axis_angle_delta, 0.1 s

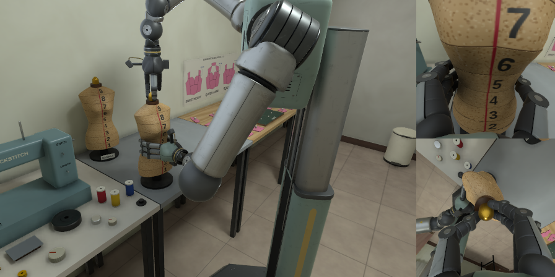R 444 -189 381, -1 0 -100, 27 -96 0, 17, tips 0 -17 144, 23 13 145, 0 18 146, -23 92 138. L 443 -181 186, 74 -67 -4, -67 -74 0, 100, tips 0 62 146, 23 -60 147, 0 -56 148, -23 -60 147. Base. Camera 183 822 674, 4 -91 -41, -100 -7 5

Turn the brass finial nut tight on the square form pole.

right position: 0.1 0.2 0.2; rotation: 0.01 -0.02 -1.00 20.5; gripper: 0.2; thumb: 0.0 2.6 -1.4; index: 0.0 -1.7 -0.8; middle: 0.0 -2.4 -1.1; ring: 0.0 -0.3 0.2
left position: -0.1 0.0 0.0; rotation: 0.29 -0.95 -0.14 0.1; gripper: 8.5; thumb: 0.0 -3.6 -0.1; index: 0.0 2.0 0.1; middle: 0.0 1.4 0.1; ring: 0.0 2.1 0.1
base: 0.0 0.0 0.0
